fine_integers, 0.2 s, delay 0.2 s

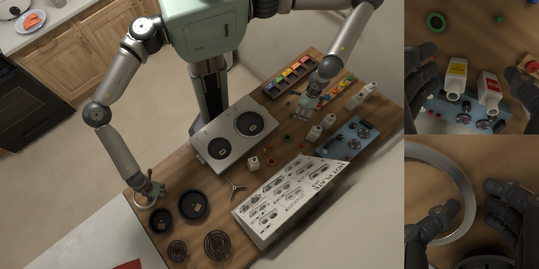R 529 -460 20, 0 -3 -100, 13 99 -3, 26, tips 0 -22 145, 23 21 146, 0 21 147, -23 21 147. L 393 343 185, 0 0 -100, -75 66 0, 73, tips 0 46 145, 23 -45 147, 0 -45 147, -23 -45 147. Base. Camera 826 -130 1204, -41 -1 -91, 26 96 -13
52879,-46016,1979,2043,31344,-438,2574,0,-2237,14463,2303,2097,14647,0,2108,14685,-2303,2087,14680,39332,34290,18497,12885,-28651,-36,7340,0,4637,14510,2303,-4484,14655,0,-4473,14652,-2303,-4484,14655,0,0,0

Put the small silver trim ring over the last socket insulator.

52903,-45959,1631,2035,31322,-432,2391,0,-2137,14463,2303,1947,14617,0,1933,14635,-2303,1925,14643,39293,34297,18518,12887,-28653,-22,7428,0,4657,14460,2303,-4491,14675,0,-4512,14653,-2303,-4490,14676,-17,11,2
